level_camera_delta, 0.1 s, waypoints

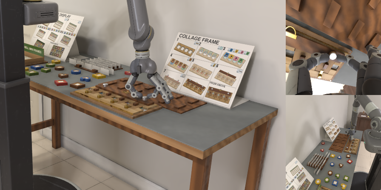R 40 501 1473, 12 99 -3, 95 -12 -29, 19, tips 0 -23 158, 30 106 171, 0 19 159, -30 106 171. Base. Camera 539, 2 32 95, 100 -6 0

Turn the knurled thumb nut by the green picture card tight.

R499501500499601501485t500501499i500500500m500498499r500500500 B500500500
